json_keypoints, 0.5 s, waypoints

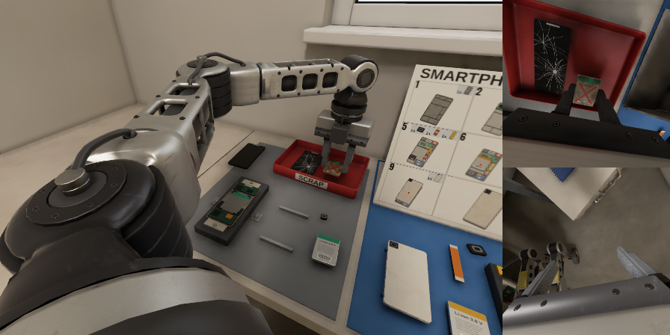R 283 -402 146, 0 0 -100, 0 -100 0, 110. L 489 414 49, 0 0 -100, 51 -86 0, 39. Base. Head 62 34. Camera 82 78 373, 39 73 -56, 88 -47 0
{"right": {"points": [282.9, -402.3, 266.4, 282.9, -337.4, 146.3, 282.9, -467.4, 146.4]}, "left": {"points": [488.5, 414.3, 168.7, 503.8, 388.8, 48.8, 473.8, 439.4, 48.6]}, "base": [0.0, 0.0, 0.000], "head": [1.082, 0.600]}

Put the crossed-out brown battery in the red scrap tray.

{"left": {"points": [489.3, 414.5, 138.5, 502.1, 393.4, 18.6, 477.1, 435.5, 18.5]}, "base": [-0.2, 0.0, 0.000]}
